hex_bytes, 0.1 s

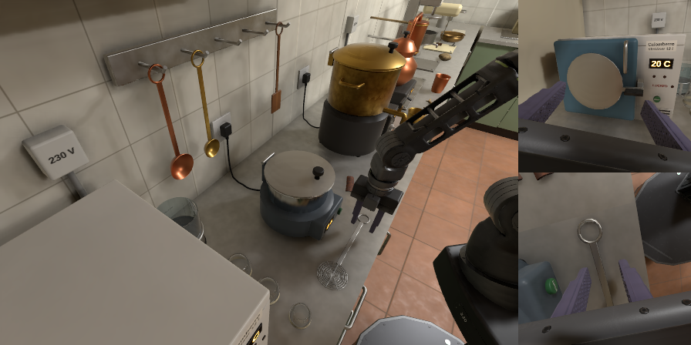R 301 611 474, 0 100 0, 80 0 -61, 42. L 148 434 -114, -94 7 33, 33 27 90, 110. Camera 1517, 0 66 75, 100 0 0

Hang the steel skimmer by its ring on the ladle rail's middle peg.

7FD7FB80F800800800BE0800800800800800800000
